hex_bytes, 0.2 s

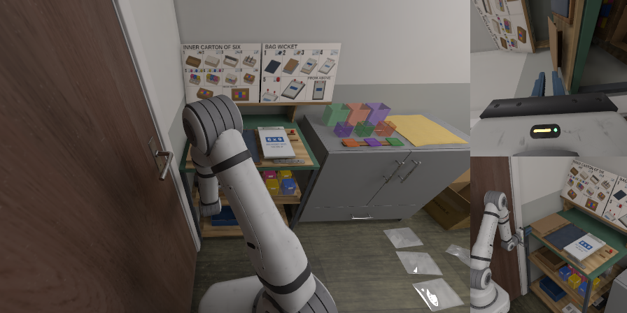R -143 564 583, -25 5 97, 0 100 -5, 14. Base. Camera 628, 0 66 75, 100 0 0

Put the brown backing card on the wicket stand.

7B881C8308627C27DCE04800800800
